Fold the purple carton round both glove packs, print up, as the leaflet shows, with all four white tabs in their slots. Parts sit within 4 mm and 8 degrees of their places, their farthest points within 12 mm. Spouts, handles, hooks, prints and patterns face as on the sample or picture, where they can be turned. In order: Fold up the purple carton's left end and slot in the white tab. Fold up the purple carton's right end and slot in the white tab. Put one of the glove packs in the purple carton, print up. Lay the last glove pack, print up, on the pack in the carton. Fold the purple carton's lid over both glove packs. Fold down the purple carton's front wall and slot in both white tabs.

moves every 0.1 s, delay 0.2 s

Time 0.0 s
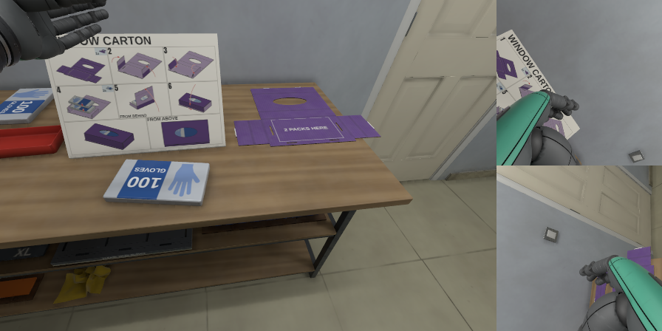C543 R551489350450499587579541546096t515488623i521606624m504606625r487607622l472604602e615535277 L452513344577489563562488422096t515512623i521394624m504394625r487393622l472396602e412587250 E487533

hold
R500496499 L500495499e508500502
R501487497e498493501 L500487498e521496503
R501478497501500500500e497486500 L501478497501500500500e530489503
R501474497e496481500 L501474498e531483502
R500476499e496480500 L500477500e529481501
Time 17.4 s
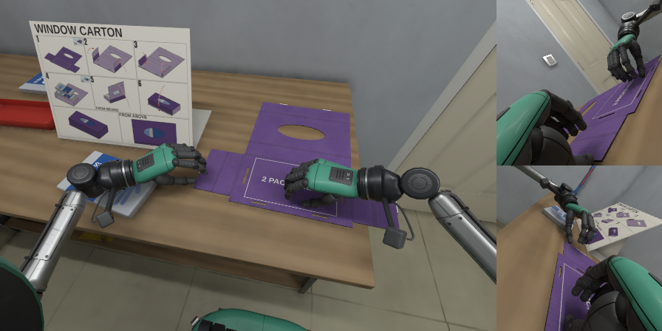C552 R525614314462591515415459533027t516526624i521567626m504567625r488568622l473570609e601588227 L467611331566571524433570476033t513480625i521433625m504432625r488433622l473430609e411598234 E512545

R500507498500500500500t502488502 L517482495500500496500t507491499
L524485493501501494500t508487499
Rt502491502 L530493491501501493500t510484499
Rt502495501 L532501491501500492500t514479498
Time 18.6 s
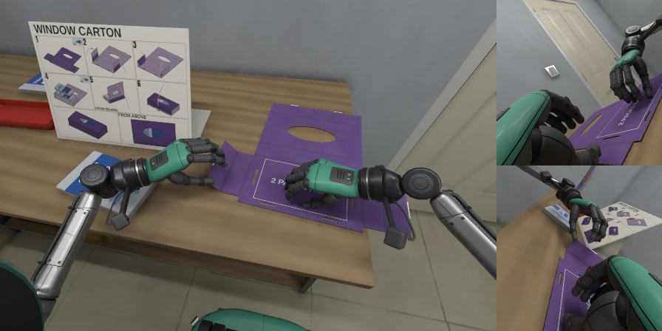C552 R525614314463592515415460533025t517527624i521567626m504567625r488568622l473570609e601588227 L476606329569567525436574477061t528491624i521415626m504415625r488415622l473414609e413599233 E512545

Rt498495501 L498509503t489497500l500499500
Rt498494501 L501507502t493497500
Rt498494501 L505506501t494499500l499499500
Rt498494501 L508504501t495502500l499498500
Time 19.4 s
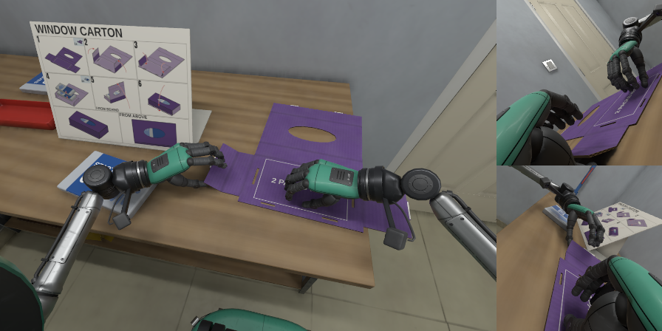C551 R525614314462591515415459533026t516527624i521567626m504567625r488568622l473570609e601588227 L477610330569568525436573477061t512489624i521413626m504413625r488412622l472410609e414600233 E512545

L510497500t502507500
L506493500t502507500
L505488500t503505500
L507484499t502500500
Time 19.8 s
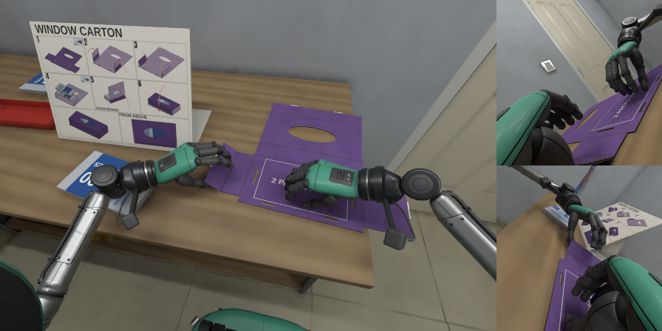C551 R525614314462591515415459533026t516527624i521567626m504567625r488568622l473570609e601588227 L481609329569568525436573477066t513494624i521413626m504413625r488412622l472411609e415600234 E512545

L510482498t501497500
Rt496495501 L510483499t501496500
L498492502t501495500
L483504505t501494500
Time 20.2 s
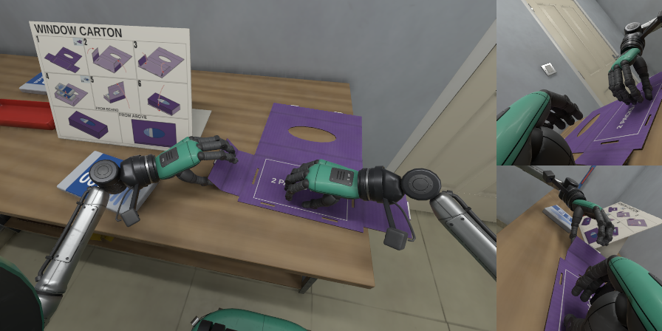C551 R525614314462591515415460533025t516527624i521567626m504567625r488568622l473570609e601588226 L484601328569568525436573477069t514497624i521413626m504413625r488412622l472411609e414600234 E512545

L478518506
L483525505t501496500
L492519503t500499500
Lt500501500
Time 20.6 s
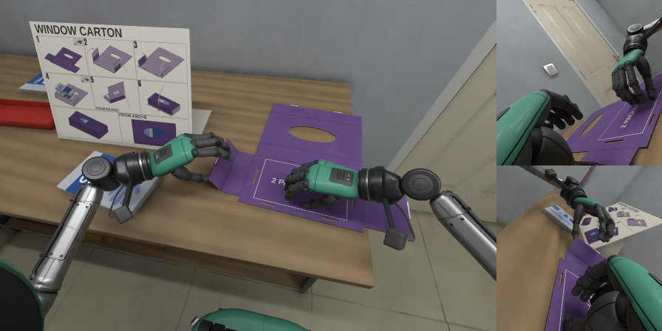C551 R525614314462591515415460533025t516527624i521567626m504567625r488568622l473570609e601588227 L478605330569568525436573477064t515492624i521413626m504413625r488412622l472411609e414600234 E512545

L500501501t500502500
Rt496494501
hold
hold
Rt495494501 L499501501
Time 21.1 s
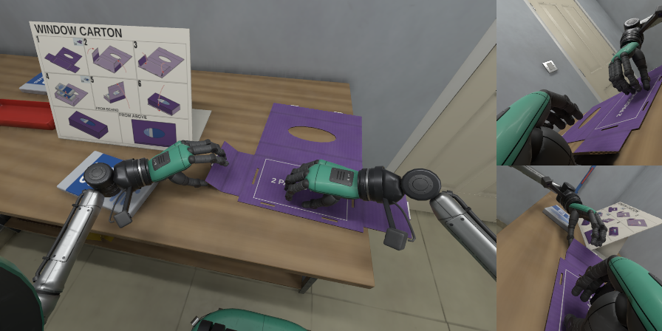C551 R525614314462591515415459533025t516527624i521567626m504567625r488568622l473570609e601588226 L477608330569568525436573477065t515493624i521413626m504413625r488412622l472411609e414600234 E512545

L499501502
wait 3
R499503502 L500500502
R500499502
R506494503500502500500 L501499504500501500500
